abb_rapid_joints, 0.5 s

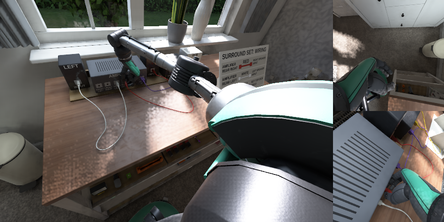R joints 81 34 -61 47 55 -97 118, 649 -361 62, 16 39 -91, -31 -85 -42, 12, tips 11 34 124, 19 60 126, 0 61 125, -10 43 56, -22 42 51. L joints 56 73 -28 115 -95 106 -32, 467 314 210, 32 -58 -75, 27 -70 66, 22, tips 15 -28 125, 24 -65 126, 6 -65 126, -10 -40 66, -21 -39 59. Torso joints 200. Base. Head -46 40. Camera 136 -61 487, 41 -55 -73, -71 -70 13
T_ROB_R: MoveAbsJ [81.1,34.3,-61.0,47.4,55.2,-97.0,118.3], vmax, fine, tool0;
T_ROB_R: g_MoveTo 11.8;
T_ROB_R: Set_thumb [11.2,33.5,124.1];
T_ROB_R: Set_index [19.3,60.1,125.7];
T_ROB_R: Set_middle [-0.1,60.6,125.2];
T_ROB_R: Set_ring [-9.7,42.7,56.3];
T_ROB_R: Set_little [-21.7,41.7,51.0];
T_ROB_L: MoveAbsJ [55.8,72.5,-27.9,114.6,-94.9,106.4,-31.9], vmax, fine, tool0;
T_ROB_L: g_MoveTo 22.3;
T_ROB_L: Set_thumb [14.9,-28.2,124.5];
T_ROB_L: Set_index [24.0,-65.5,125.6];
T_ROB_L: Set_middle [6.5,-65.5,125.8];
T_ROB_L: Set_ring [-10.2,-40.1,66.1];
T_ROB_L: Set_little [-21.2,-39.4,59.0];
Set_torso [200.5];
Set_base [0.0,0.0,0.0];
Set_head [-45.9,40.1];

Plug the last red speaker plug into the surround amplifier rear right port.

T_ROB_R: MoveAbsJ [78.4,40.5,-63.1,59.8,56.7,-94.4,125.9], vmax, fine, tool0;
T_ROB_R: g_MoveTo 20.3;
T_ROB_R: Set_thumb [14.6,29.3,124.1];
T_ROB_R: Set_index [22.8,64.4,125.6];
T_ROB_R: Set_middle [4.8,65.4,125.1];
T_ROB_R: Set_ring [-9.6,40.2,64.4];
T_ROB_R: Set_little [-21.8,39.4,54.9];
T_ROB_L: g_MoveTo 22.6;
T_ROB_L: Set_thumb [14.5,-27.3,124.7];
T_ROB_L: Set_index [24.0,-65.9,125.7];
T_ROB_L: Set_middle [6.4,-65.4,125.7];
T_ROB_L: Set_ring [-10.3,-40.4,65.6];
T_ROB_L: Set_little [-21.6,-39.5,58.7];
Set_base [-0.2,0.1,0.0];
